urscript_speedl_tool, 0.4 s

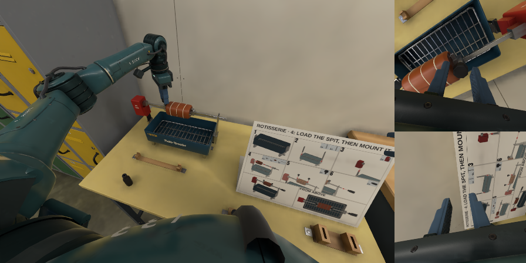R 428 233 200, 9 65 76, -7 76 -64, 30. L -145 334 555, -1 100 0, -48 0 88, 35. Base. Head 18 44. Camera 594, 0 69 72, 100 0 0

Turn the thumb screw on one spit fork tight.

speedl(in_tool([0.000, 0.000, 0.000, 0.00, 0.00, 0.00]), a=5) # right
rq_move(186) # right
speedl(in_tool([0.001, 0.000, -0.001, 0.00, 0.00, -0.32]), a=5) # left
rq_move(255) # left
set_base([0.000, 0.000, 0.000])
set_head([0.00, 0.00])
